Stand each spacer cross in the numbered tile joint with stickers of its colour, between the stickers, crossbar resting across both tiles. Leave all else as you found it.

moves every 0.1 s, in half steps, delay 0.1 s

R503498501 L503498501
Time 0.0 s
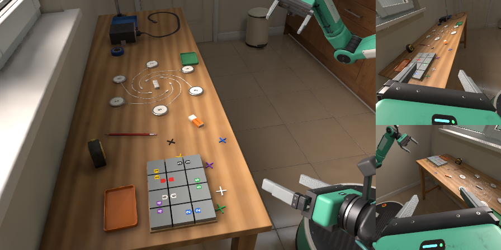C541 R579598490445542428416470546110e669645532 L545620341445534576581543540110e639669287

R503496501 L503496501
R503488501e500490500 L503488501e499490498
R503478501e500480500 L503478501e500480500
R503470501e502470499 L503468501e501470502
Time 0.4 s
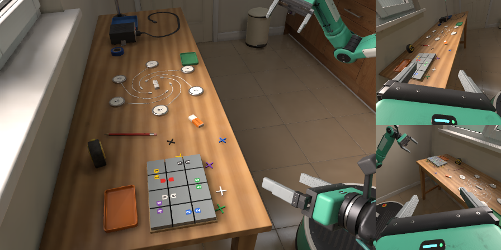C541 R579596490445542428416470546110e669643532 L545618341445534576581542540110e639666287

R503462501e502464499 L502462499e501462502
R502454499e497456499 L502454499e497456499
R502446499e496452501 L503446501e493452493
R503448501e497452502 L503446501e493454493
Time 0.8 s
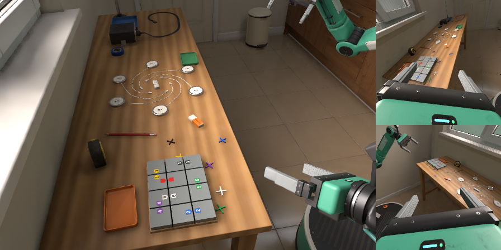C541 R579586490445542428416470546110e669633532 L545608341445534576581542540110e638657287

R504454499e498458501 L503454501e496458498
R504456499e500460500 L503456501e497460499
R503456501e499458498 L503456501e497458499
R503456501e500458500 L503456501e499458498
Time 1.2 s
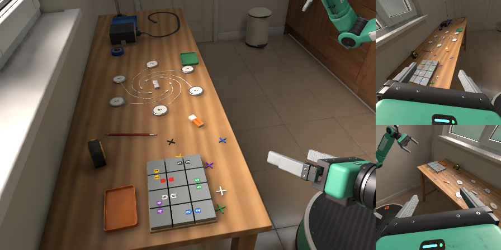C541 R579577490445542428416470546110e669624533 L545599341445534576581542540110e637648286

R503458501e500460500 L503458501e500460500
R503460501e502462499 L503460498e501460502
R503458501e499460498 L503458498e500458500
R502458499e500460500 L503458501e500458500
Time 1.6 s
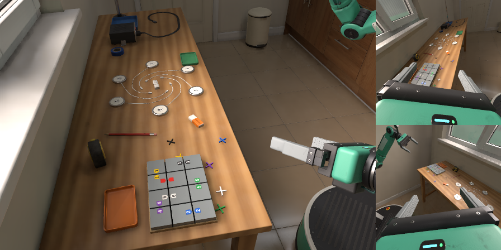C541 R579568490445542428416470546110e669615533 L545590341445534576581542540110e638639286

R502458499e500458500 L503456501e497458499
R503456501e500458500 L503454501e497458499
R506454501e500458500 L503454501e497458499
R504456499e500458500 L503456501e499458498
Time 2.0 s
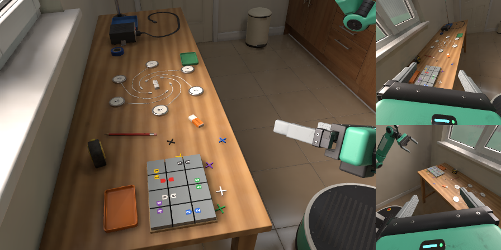C541 R579559490445542428416470546110e669606533 L545580341445534576581542540110e637630286

R503458501e500460500 L503458501e500460500
R503460501e499460498 L503460501e500460500
R503458501e499460498 L503458501e500460500
R504458499e500460500 L503458501e500460500
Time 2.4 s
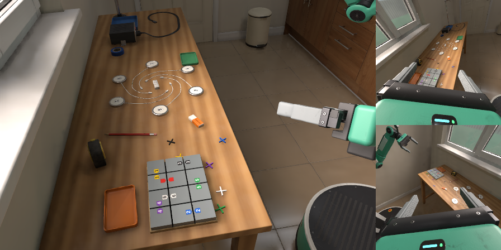C541 R579550490445542428416470546110e669597533 L545572341445534576581542540110e638621286

R504458499e500460500 L504458499e498460501
R503458501e500460500 L504458499e498460501
R503460501e501462497 L502460499e501460502
R503468501e505466497 L502468499e506462506
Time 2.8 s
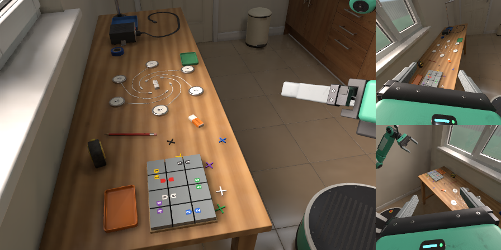C541 R579541490445542428416470546110e669588533 L545563341445534576581543540110e638612287

R503480501e505476497 L503478501e506472506
R504490499 L503486501
L503494501
hold
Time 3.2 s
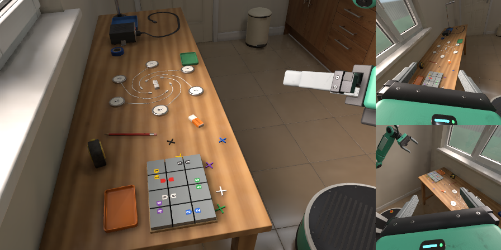C541 R579539490445542428416470546110e670585532 L545560341445534576581542540110e639609287

hold
R503496501 L504496499
L504496499500500500489
L501500502498500504500
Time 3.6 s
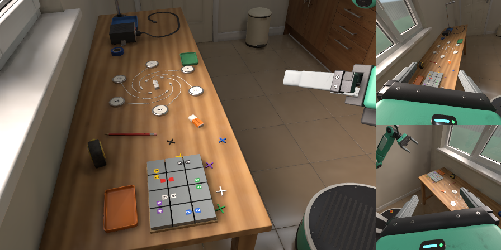C541 R579538490445542428416470546110e669585532 L545560341445534576581542540099e639609287

L499504506493502512482
L491516516481506532500
L480532531465508559488
L472544541450510577500
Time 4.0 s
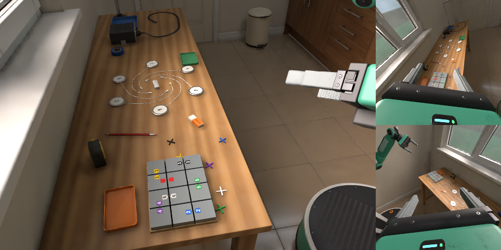C541 R579538490445542428416470546110e669585532 L542565344440530574569566529069e640614293

R503498501 L470548544439508582489
L467550544432504582500
L468550543427500578491
L468550543422496571500
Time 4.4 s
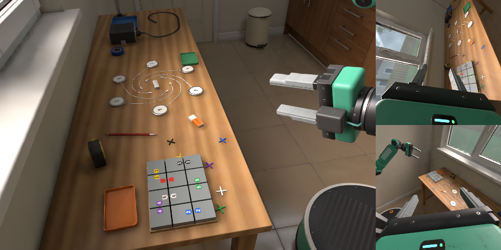C541 R579538490445542428416470546110e669585532 L534576354426523563517597485049e647621305

L468550543417492567492
L467550541413490561500
L469550540410488553492
L469550540407488545500
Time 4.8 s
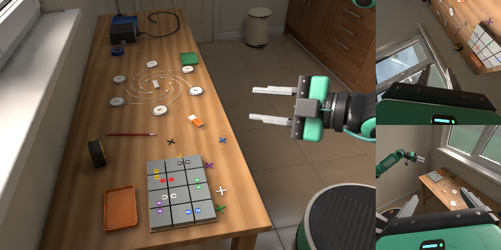C541 R579538490445542428416470546110e669585532 L526587363412519543480567429033e650625313

L470550542405486537492
L469548540402482530500
L469546540402480522493
L469546540402480512500
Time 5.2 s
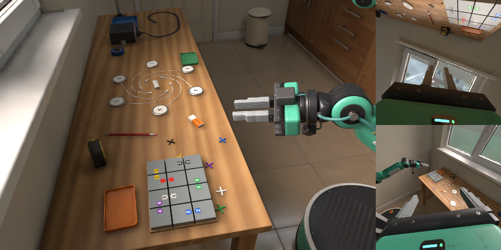C541 R579538491445542428416470546110e669585532 L519598372403519517482497402018e648631329

L470546537401480504496
L470546534402480494500
L470546534405478487500
L470544534408478477500
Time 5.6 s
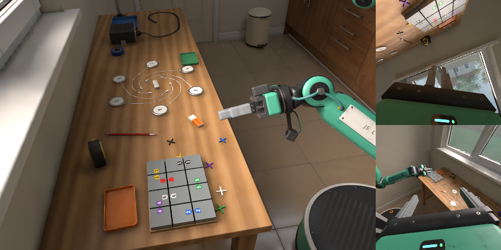C541 R579538491445542428416470546110e669585532 L512609380404523486494432427014e638634345

L470544534412478470500
L472544533418480461500
L472544533424480455500
L472542533429480449500
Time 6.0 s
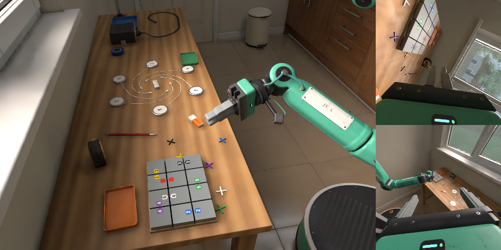C541 R579538491445542428416470546110e669585532 L505619388416530455478405479014e622634361

L472542533437482441500
L472544531445482436500
L474544529452482431500
L473542528461484427500
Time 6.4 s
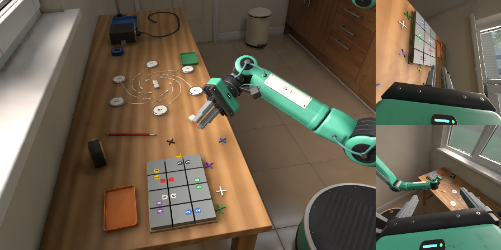C541 R579538491445542428416470546110e669585532 L499629395440538429436424513014e605627379

L472542526470486426500
L473544525480488427500
L474544522487488427500
L477540516495490436500
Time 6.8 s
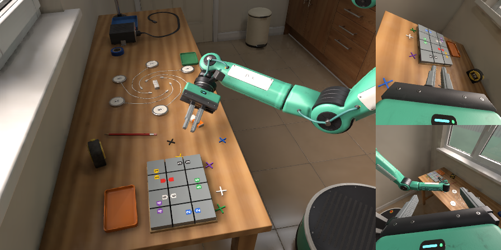C541 R579538491445542428416470546110e669585532 L492639401473548416405472515014e585611395

L481536508502494446500
L488528501504496463500
L497514495503498483500
L501504494
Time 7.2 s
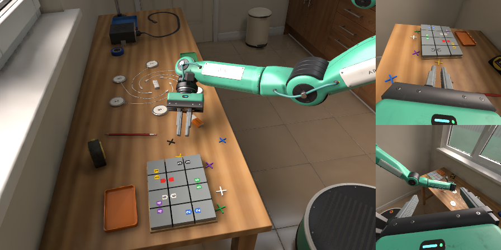C541 R579538491445542428416470546110e670585532 L489645402491553416401500511014e573598400

L502500496502500499500
hold
hold
hold
hold
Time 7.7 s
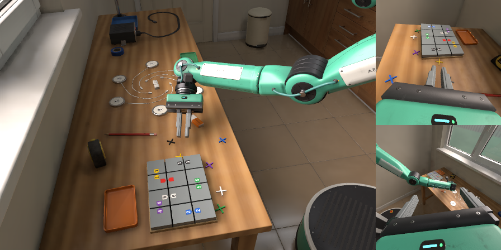C541 R579538491445542428416470546110e670585532 L489645402491554416401500511014e573598400

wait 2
L505496497
L504494495
L504496495
hold
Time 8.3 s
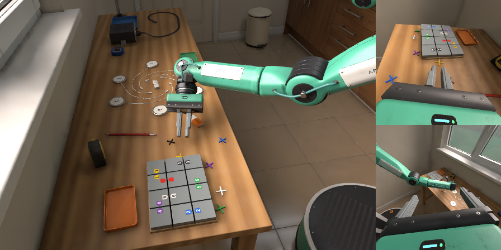C541 R579538491445542428416470546110e669585532 L489645401491554416401500511014e573599400

hold
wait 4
L501502490
L497510481
L494516470
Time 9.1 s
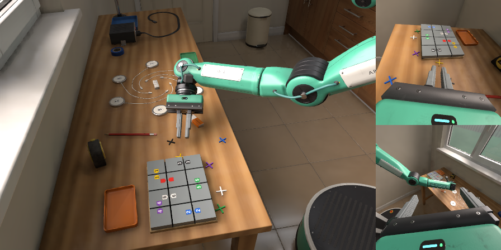C541 R579538491445542428416470546110e669585532 L489646400491554416401500511014e573599399

L495520465
L495522465
L497520466
L499514474
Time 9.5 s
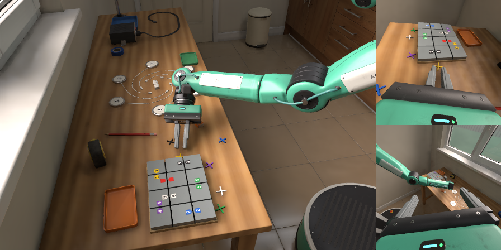C541 R579538491445542428416470546110e670585532 L487651392491554416401500511014e573601395

L502510484
hold
hold
hold
L503498498500500500486
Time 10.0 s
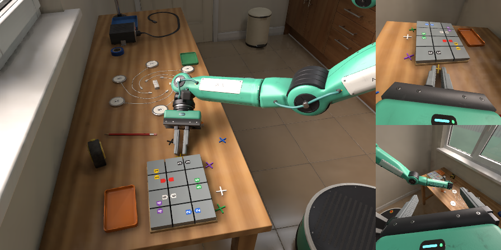C541 R579538491445542428416470546110e670585532 L487653391491554416401500511014e573602394

hold
hold
hold
hold
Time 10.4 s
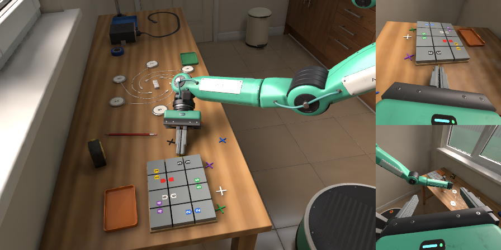C541 R579538491445542428416470546110e670585532 L487653391491554416401500511002e573602394

hold
L501488502501500502500
L502478506504498509500
L498462504511494531500
L494452499521490556500
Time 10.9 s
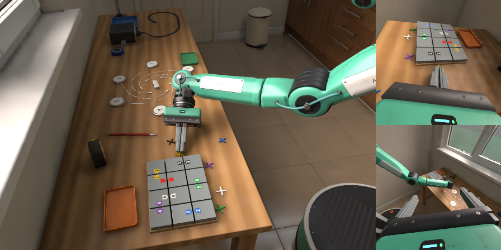C541 R579538491445542428416470546110e670585532 L487648392487556418401490509002e576605393

L491454489533482574500
L486462478543476582500
L483470471553472580500e554540483
L481478467560468575500
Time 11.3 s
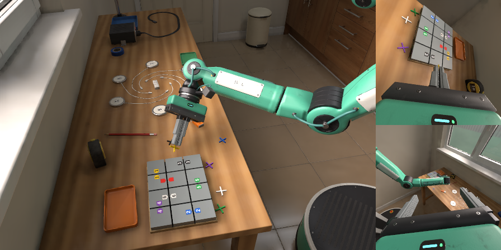C541 R579538491445542428416470546110e670585532 L483640388464566434423439481002e589616388

L481484465567464568500
L481488465573462559500
L482492462578458549500
L481494460580454540500
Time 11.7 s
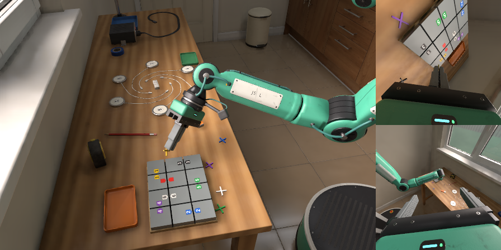C541 R579538491445542428416470546110e670585532 L479638380448575460467439428002e597621388

L479500458581450528500
L481506460580448519500
L484512465566456509500
L489518473548466504500
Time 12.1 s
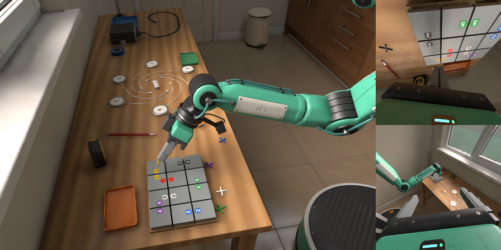C541 R579538491445542428416470546110e670585532 L475639372445583486506487401002e594618392

L494516484527480501500
L498510494512492499500
hold
L502500499
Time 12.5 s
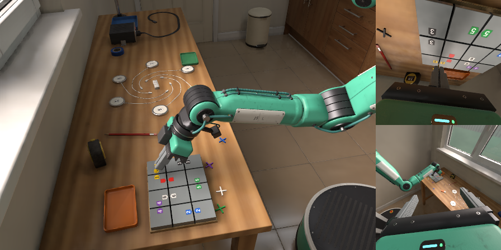C541 R579538491445542428416470546110e670585532 L473642370446584492516500401002e592616393

hold
hold
hold
hold
hold
L503498501
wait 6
L500502500
L500506500
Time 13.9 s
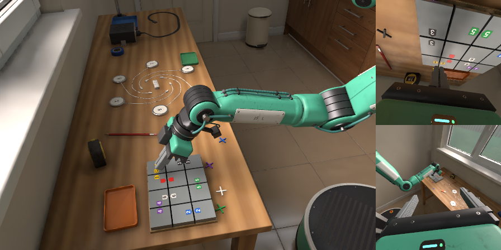C541 R579538491445542428416470546110e670585532 L473642370446584492515500401002e592616393

L499508498
L501506497
L502504499
L502502499
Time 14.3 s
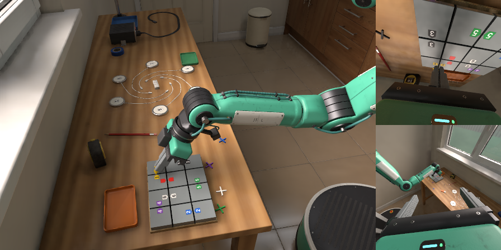C541 R579538491445542428416470546110e670585532 L473644370446584492515500401002e592617392

L503500498
L502500496
L502500496
hold
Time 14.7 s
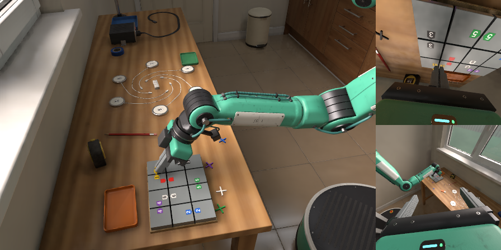C541 R579538491445542428416470546110e670585532 L473644370446584492515500401002e593617392

hold
L502500499
L501504502
L500506500
L502508499
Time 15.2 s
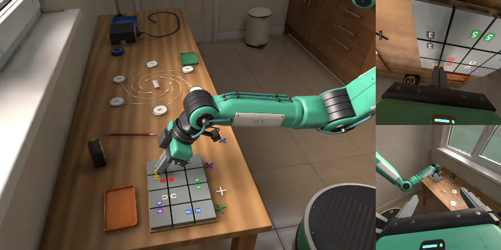C541 R579538491445542428416470546110e670585532 L473645370446584492515500401002e593617392

L502508499
L502506499
hold
hold
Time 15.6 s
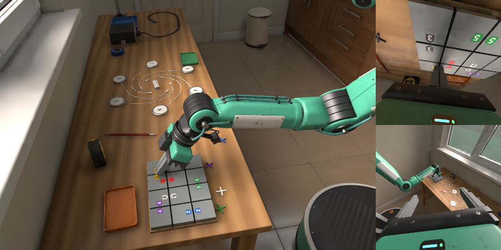C541 R579538491445542428416470546110e670585532 L473647370447584492515500401002e593617391

hold
L502498499500500500512
hold
hold
hold
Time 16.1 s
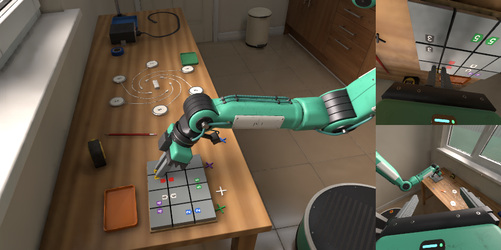C541 R579538491445542428416470546110e670585532 L473647370447584492515500401014e593617391

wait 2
L503490501498502501500
L508482502496510501500
L521474506484534501500
L534470511471560503500
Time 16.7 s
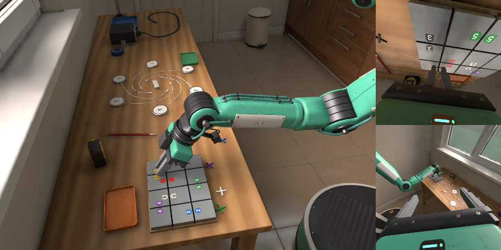C541 R579538491445542428416470546110e670585532 L474645370446584493509497400014e595619390

L545476513461580507500
L549482515456590510500e551544422
L552490516455592511500e550542409
L550492517453592512500e547536394
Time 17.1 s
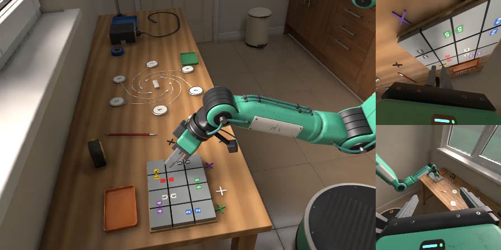C541 R579538491445542428416470546110e670585532 L484640374439580502453467418014e606628374

L550496517452592515500e544526382
L550496517453590520500
L550498517452590522500
L549500520452590525500
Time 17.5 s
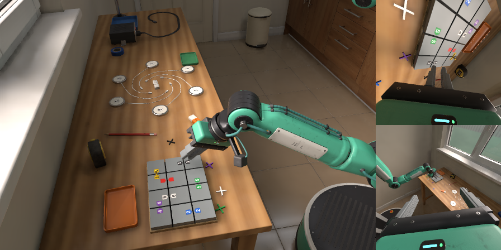C541 R579538491445542428416470546110e669585532 L494639378436575516423439480014e615632346

L549502520451588528500e519480362
L549504520453588531500e511468365
L549504520455586533500e501454365
L549504520455586537500e488440366
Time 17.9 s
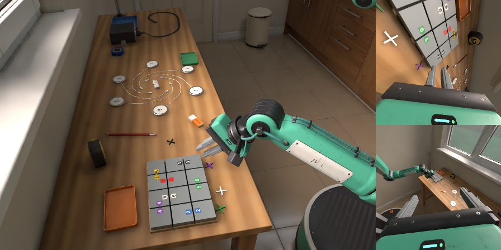C541 R579538491445542428416470546110e669585532 L505640383436570532449430550014e618626317

L549504523456586542500e478430373
L549504523457584543500e465420384
L547506524459582547500e455412397
L546508525460580548500e444406412
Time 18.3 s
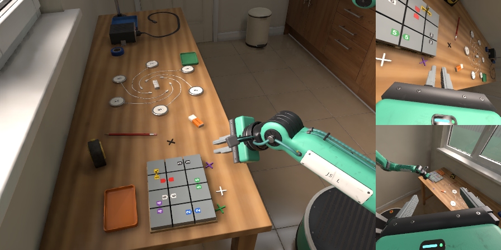C541 R579538490445542428416470546110e669585532 L516641388440564548513448585014e612609292

L544510526462578552500e436408432
L539510527467572551500
L529512526474560544500e428424471
L519512525482546534500e427438489
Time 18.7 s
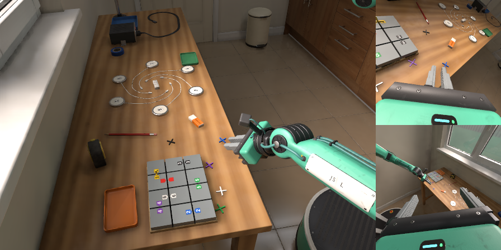C541 R579538490445542428416470546110e669585532 L525644394448558563570486570014e599592281

L509510518489526519500e448462498
L502506511496512508500e471482503
Le486492504
hold
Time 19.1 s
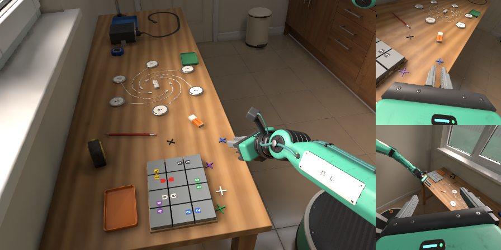C541 R578538490445542428416470546110e669585532 L526647398452557567582500558014e592587281

hold
hold
hold
hold
L498500508
